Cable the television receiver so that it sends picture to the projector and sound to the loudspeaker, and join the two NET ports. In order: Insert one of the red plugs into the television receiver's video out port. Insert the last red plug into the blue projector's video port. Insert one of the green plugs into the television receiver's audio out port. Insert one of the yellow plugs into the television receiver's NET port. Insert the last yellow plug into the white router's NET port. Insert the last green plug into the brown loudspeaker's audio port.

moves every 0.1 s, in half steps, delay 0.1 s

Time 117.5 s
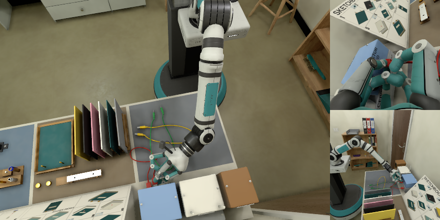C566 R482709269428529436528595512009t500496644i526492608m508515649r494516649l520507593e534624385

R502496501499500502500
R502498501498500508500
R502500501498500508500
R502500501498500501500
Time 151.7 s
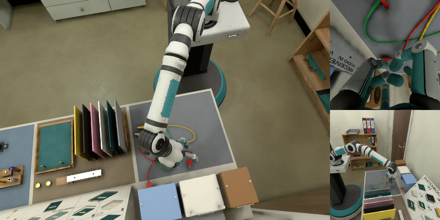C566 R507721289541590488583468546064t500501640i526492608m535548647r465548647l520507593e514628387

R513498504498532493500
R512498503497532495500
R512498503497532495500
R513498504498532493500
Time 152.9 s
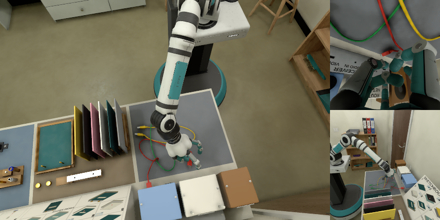C566 R513721289536585462591459496064t500501640i526492608m535548647r465548647l520507593e518614395

R500498500
Rt500491505m494492500r507490500
Rt500487505m495493502r505492502
Rm495493502r505493502
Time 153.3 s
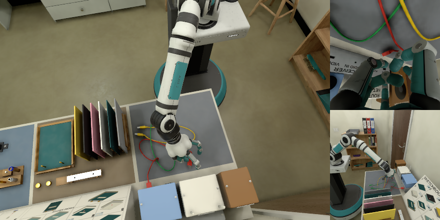C566 R513721289537585462591459496058t500493644i526492608m531543647r470542647l520507593e518614395

Rm495493502r505493502
Rm494491501r507491501
Rm493490500r507490500
Rm493490499r508490499
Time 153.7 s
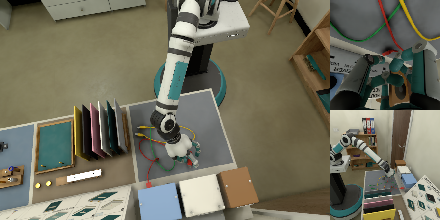C566 R513721289537585462591459496050t500488645i526492608m526536649r475535649l520507593e518614395

Rm492490499r508489498
Rm493490498r508490498
Rm494491498
Rr503496499
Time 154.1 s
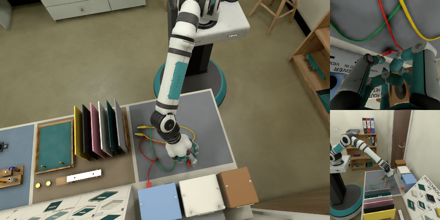C566 R513721289537585462591459496029t500488645i526492608m517523647r485522647l520507593e518614395

hold
Rm499499500
R501500502
R502516501
R500532500
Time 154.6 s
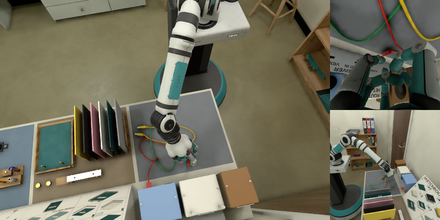C566 R513721289536585462591459496025t500488645i526492608m515520647r486520647l520507593e518614395

R500536500500498500500
R500528500
R504518501
R510508503
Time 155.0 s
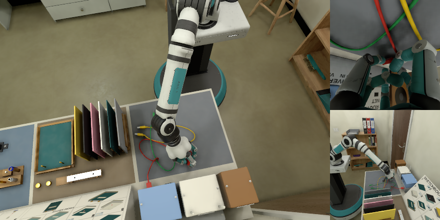C566 R514729289537585463591459497025t500488645i526492608m515520647r486520647l520507593e517618392

R512502503
R510498501
R510498501t500502498
R508498502t500501498
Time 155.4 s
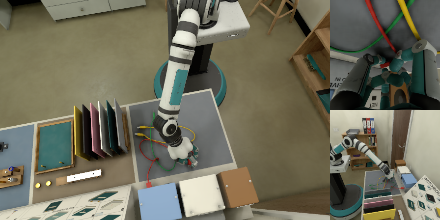C566 R516730289537585463591459497025t500488645i526492608m515520647r486520647l520507593e518618392

R504496501t500499500
Rt500499501
hold
Rt500499501
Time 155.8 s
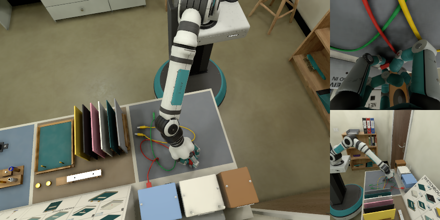C566 R517730289537585463591459497025t500488644i526492608m515520647r486520647l520507593e519618392

Rt500511497m495494500r504493500
hold
Rm495494500r505494500
Rt500511495m496493500r505493499
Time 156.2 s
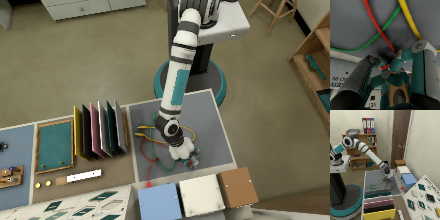C566 R517730289537585463591459497016t500495644i526492608m512517648r488517648l520507593e519618392

Rt500516489r505493499
Rt500518486m496491499r505491498
Rt500516487m495489496r505489496
Rt500514488
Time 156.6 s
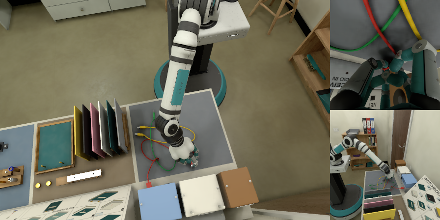C566 R517730289537585463591459497014t500500641i526492608m512519651r488520651l520507593e518618392

R501498502t500513488
hold
hold
hold
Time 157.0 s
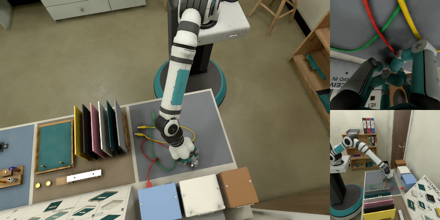C566 R517730289537585463591459497016t500502639i526492608m511519651r488520651l520507593e519618392

hold
R500498500509500498500
R501498498517500498500
R501498498521500498500
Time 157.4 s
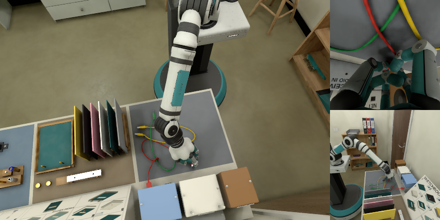C566 R517730289537587467591459495016t500502639i526492608m511519651r488520651l520507593e518618391

R501498498522500496500
R499498498522500496500
R499500498522500496500
R501500498524500496500
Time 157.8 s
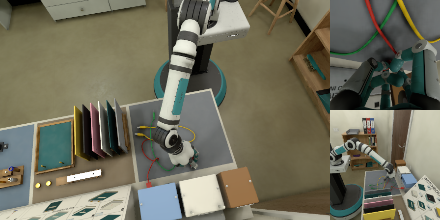C566 R517730288540590482590458488016t500502639i526492608m511519651r488520651l520507593e518625387

R501500498523500498500
R501500498519500497500
R502500499513500497500
R500500500507500498500
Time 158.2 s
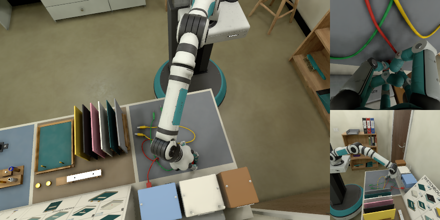C566 R517730288542591497589459480016t500502639i526492608m511519651r489520651l520507593e517637381

hold
R501498502500500500500
R501498502
Rt500495504m505507501r495506500
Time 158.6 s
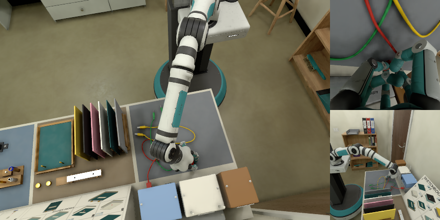C566 R517730288542591498589459480016t500502639i526492608m511519651r489520651l520507593e517638381

Rt500492507m505506500
Rm506505500r494505500
Rt500495504m506506499r494505499
Rt500502499m505506499r494506499
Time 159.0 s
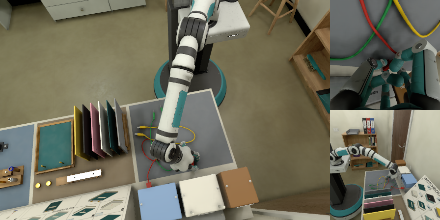C566 R517730288542591498589459480028t500495645i526492608m517525651r483526651l520507593e517638381

Rt500505495m505506499r495506499
Rt500506495m503504498r497504498
Rt500502498m503503498r498502498
Rm502502498r499501498
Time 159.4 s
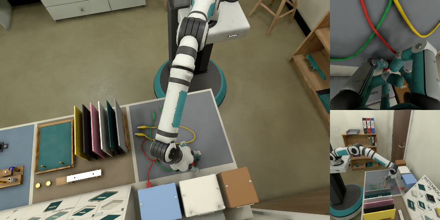C566 R517730288542591498589459480034t500500641i526492608m521531649r479531649l520507593e517638381

Rm501500498r499501498
hold
Rm500500499r499500499
hold
R499496502
R498486501
